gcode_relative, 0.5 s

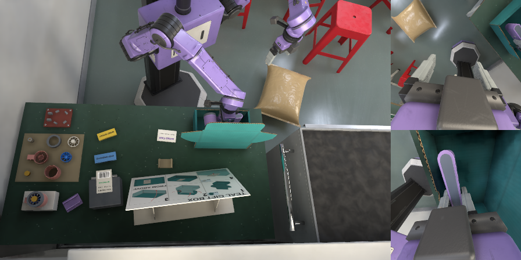R 494 -52 93, 0 0 -100, 89 -45 0, 28. L 424 233 281, 0 0 -100, 0 -100 0, 94. Base. Camera 761 -509 1214, -24 27 -93, 54 84 11

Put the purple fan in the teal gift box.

T1 G91 G1 X0.7 Y0.3 Z-34.5 A0.0 B0.0 C0.0 S18.1
